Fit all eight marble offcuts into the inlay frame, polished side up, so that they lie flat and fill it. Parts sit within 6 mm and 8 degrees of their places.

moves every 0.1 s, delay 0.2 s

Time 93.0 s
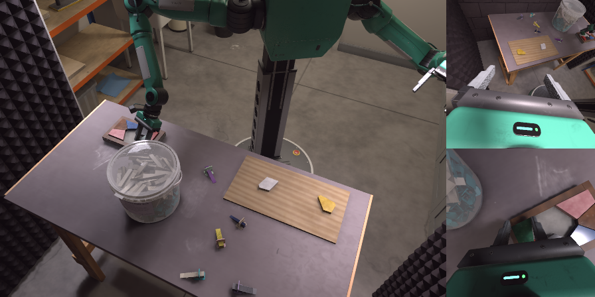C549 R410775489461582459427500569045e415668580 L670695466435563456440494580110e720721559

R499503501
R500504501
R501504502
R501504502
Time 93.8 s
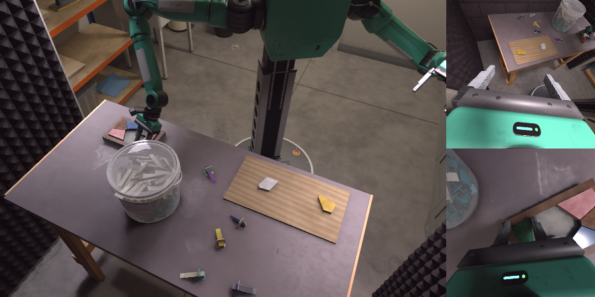C549 R410779489461582459427499568045e414669577 L670695466435563456440494580110e720721559

hold
R501499501
hold
R500499501
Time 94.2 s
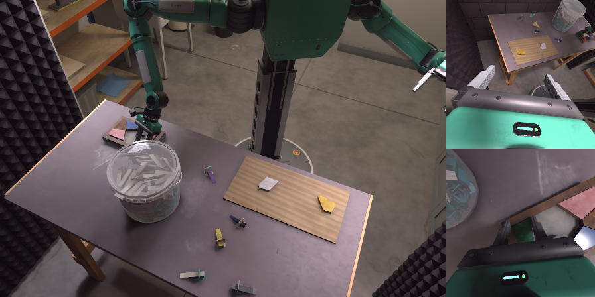C549 R410780489461582459427499568045e414669576 L670695466435563456440494580110e720721559

hold
hold
hold
R500499501500500500510
R500499501500500500506
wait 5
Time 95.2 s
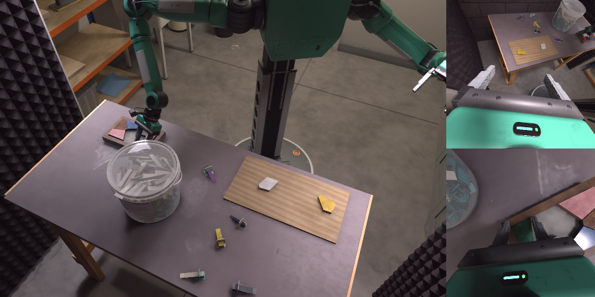C549 R410780489461582459427499568051e414669576 L670695466435563456440494580110e720721559

hold
R501489501499499500500
R504480500499497500500
R517476496500491500500
R532478490501485500500
R548483484501479499500
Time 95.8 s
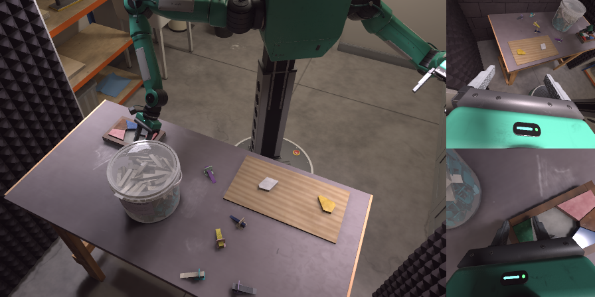C549 R411775489462582457424500565051e415667581 L670695466435563456440494580110e720721559

R558489480500475499523
R563495479500474499500
R564497479500473499500
R564499479501473500500
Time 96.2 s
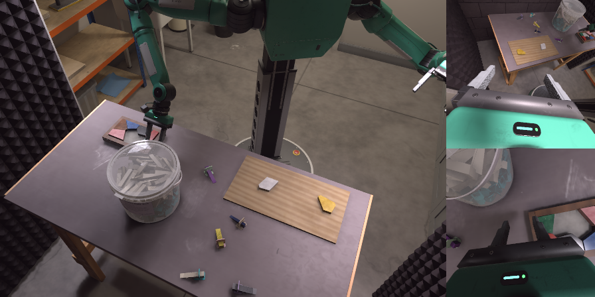C549 R432768481478583448408499538068e414666576 L671695466435563456440494580110e720721559

R563499479501473500500
R563499480501474499500
R563499480500474499500
R563499480500474499500
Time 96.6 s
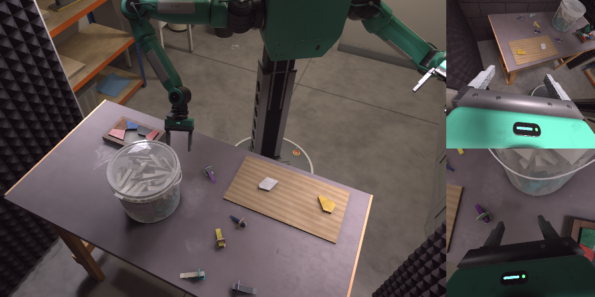C549 R460768472500584445400499499074e414669561 L670695466435563456440494580110e720721559

R562499480501474500500
R562499480501474500500
R562499480500474500500e514515449
R562499480500474500500e518511446
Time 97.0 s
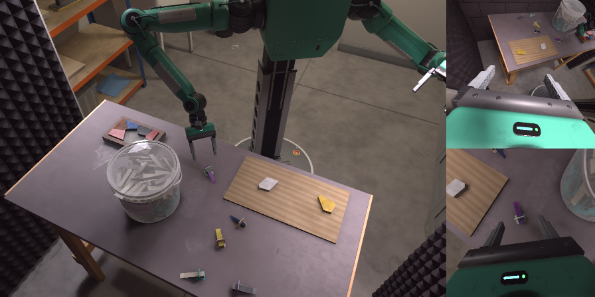C549 R487768462521585451408499461074e417676542 L671695466435563456440494580110e720721559

R561498480500474500500e523509444
R558499482501476500500
R554500483501478500500
R548501485500479500500
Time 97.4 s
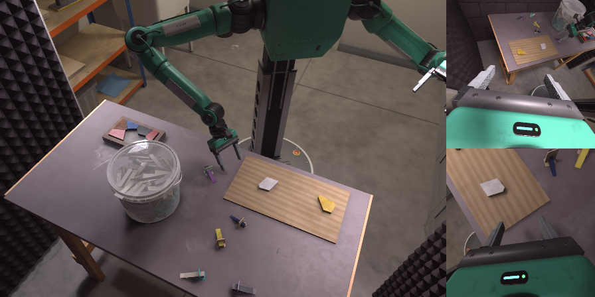C549 R513768453537585463430500429074e426680519 L671695466435563456440494580110e720721559

R543502486500481500500
R536503489500485500500e527501465
R529505492500488500500
R521506494499490500500
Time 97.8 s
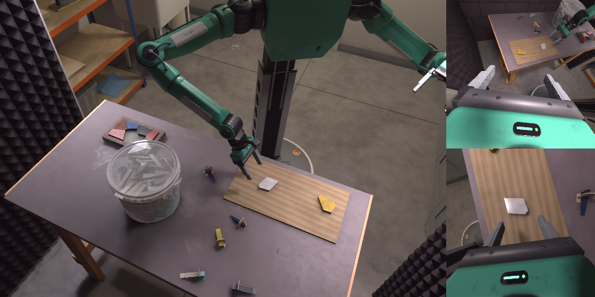C549 R533769446546586476453500412074e438682501 L671695466435563456440494580110e720721559

R514508496500492500500
R506507499
R501506500
R500503501
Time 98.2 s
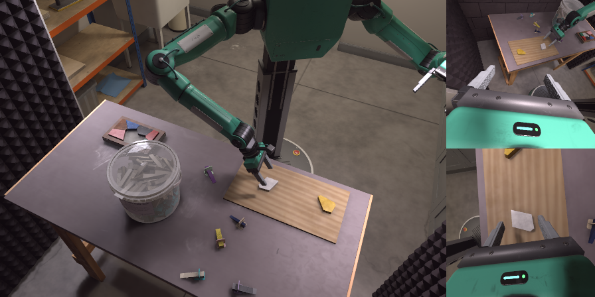C549 R542773443548586483466500406074e444683495 L671695466435563456440494580110e720721559

hold
hold
hold
hold
R499499501
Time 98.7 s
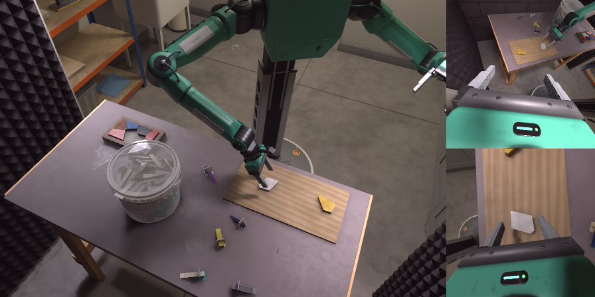C549 R542774443548586483466500406074e444684495 L671695466435563456440494580110e720721559

R498499501
hold
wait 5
R499505502
R499511503499499500500
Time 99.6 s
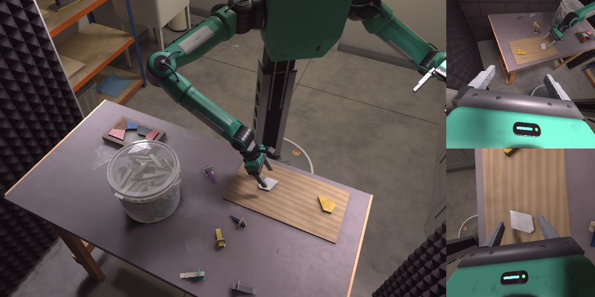C549 R541774443548586483466500406074e444684495 L671695466435563456440494580110e720721559

R499516503
R500517502
R500514501
R499509501
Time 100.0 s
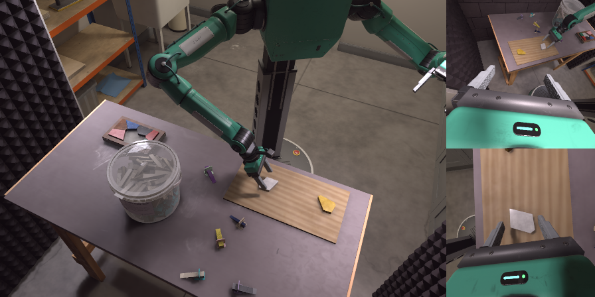C549 R541779444549586483467500406074e445687495 L671695466435563456440494580110e720721559

hold
R500501502
hold
hold
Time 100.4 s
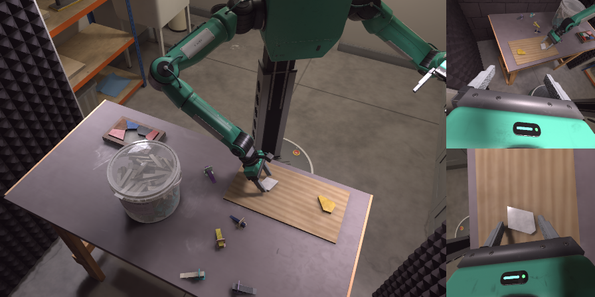C549 R541783444549586483467500406074e446688495 L671695466435563456440494580110e720721559

R500499501500500500496
hold
R500499501500500500496
hold
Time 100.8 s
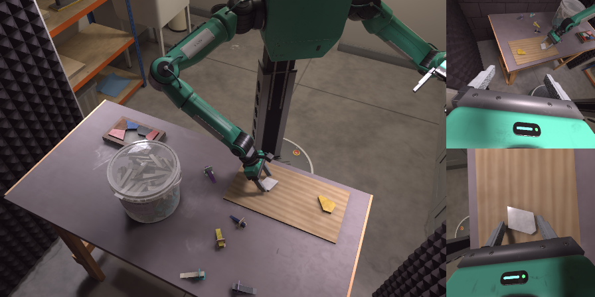C549 R541783444548586483467500406070e446688494 L671695466435563456440494580110e720721559

R499499501500500500496
hold
R500499501500500500496
R500499501
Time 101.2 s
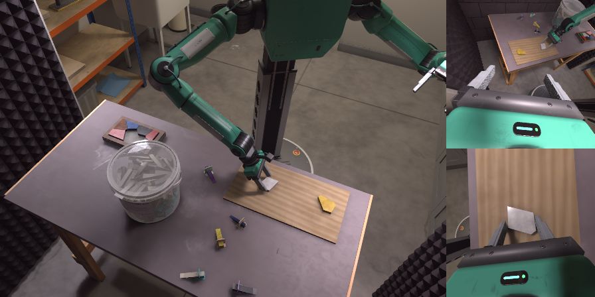C549 R541783444548586483467500406062e446688495 L671695466435563456440494580110e720721559

R500499501500500500496
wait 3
R500489501
R499479501500501500500e496487501
R493474504500508500500e490486507
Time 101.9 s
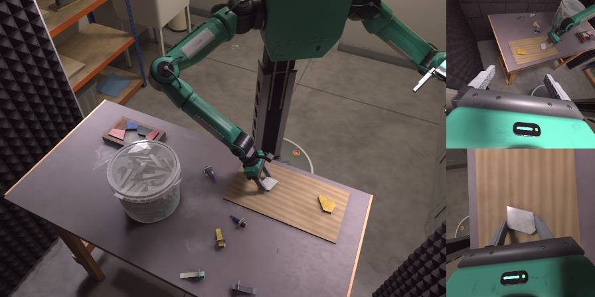C549 R541783444548586483467500406060e445688495 L671695466435563456440494580110e720721559

R484474507500516500500
R472478512500522500500
R463483516500525500500
R458489518500527500500
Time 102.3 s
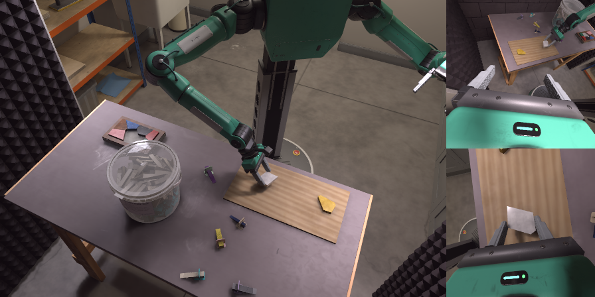C549 R537772446545586475452500412060e438683502 L671695466435563456440494580110e720721559

R457493518500528500500
R457497518500528500500
R457499518500528500500
R457499518500528500500
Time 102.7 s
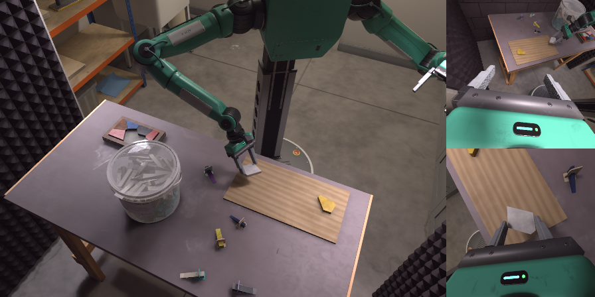C549 R519768453531586459421500439060e426683519 L671695466435563456440494580110e720721559

R456499519500528500500
R456499519501528500500
R456499518501528501500
R457500518500528501500
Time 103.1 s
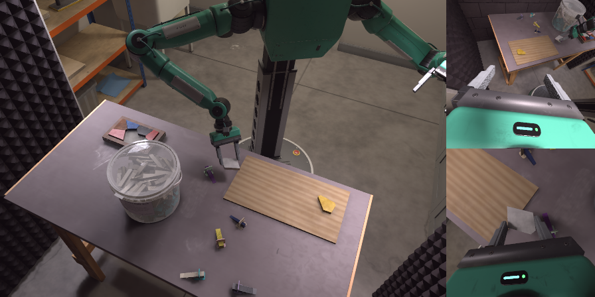C549 R500768461513586450403500476060e420681533 L671695466435563456440494580110e720721559

R457500518500528500500
R457499519500528500500
R456499519500528501500
R457499518500528501500
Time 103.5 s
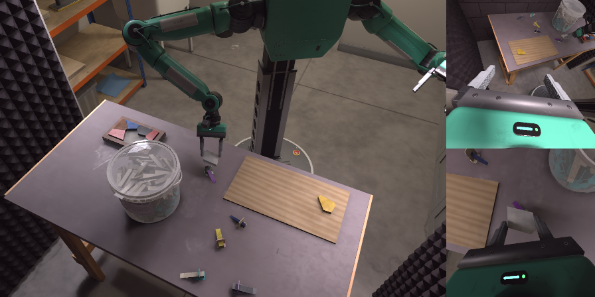C549 R481768468491586449402501518060e417677542 L671695466435563456440494580110e720721559

R457499518500528500500
R457500518501528500500
R456500519501528501500
R457499518500527501500
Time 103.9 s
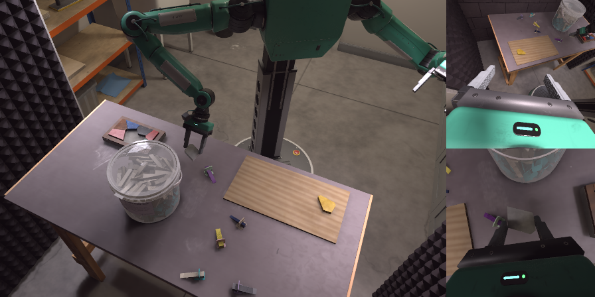C549 R462768476471586457417501556060e415673550 L671695466435563456440494580110e720721559

R457498518500528501500
R457498518500528500500e498496514
R457499519500528500500e498497514
R456499518500528501500e498496512
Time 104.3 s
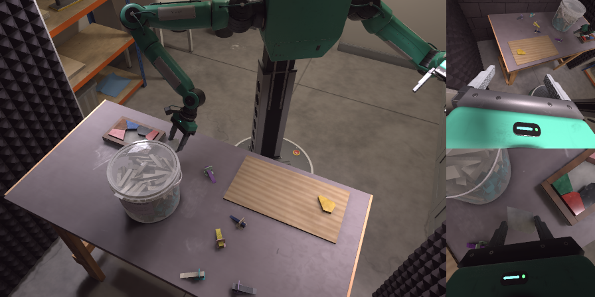C549 R443768483456586473447500585060e414669556 L670695466435563456440494580110e720721558

R457499518500527501500e499496509
R459500518500526500500
R462501516500525500500
R466502515500522501500
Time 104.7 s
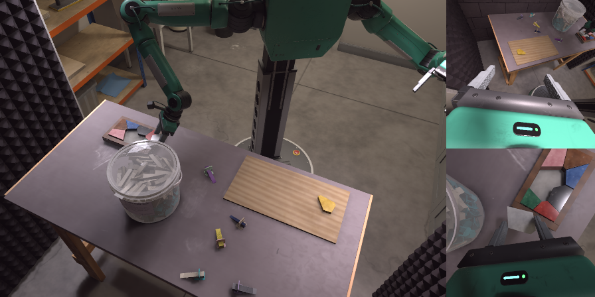C549 R424768491449586493486500599060e414668561 L670695466435563456440494580110e720721559

R470502513500520501500
R474503511500517500500
R479504510500514500500
R486506508500510501500
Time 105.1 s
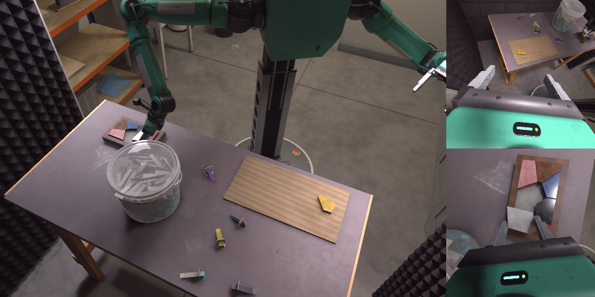C549 R410770496449586509519500598060e414667562 L670695466435563456440494580110e720721559

R491506505500508501500
R496506502500505500500
R500505501
R500502501
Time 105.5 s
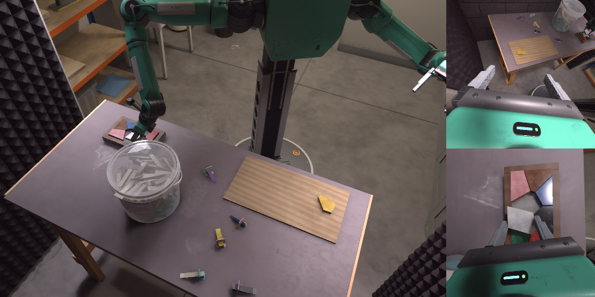C549 R404773499451585517533500594060e414668560 L670695466435563456440494580110e720721559

hold
hold
hold
R501499501
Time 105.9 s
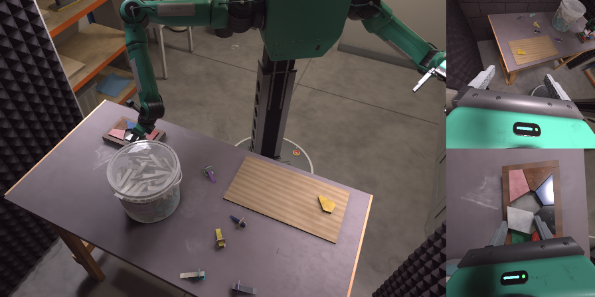C549 R404774499451586517533500594060e414668560 L670695466435563456440494580110e720721559

hold
R502499501
hold
R502498501
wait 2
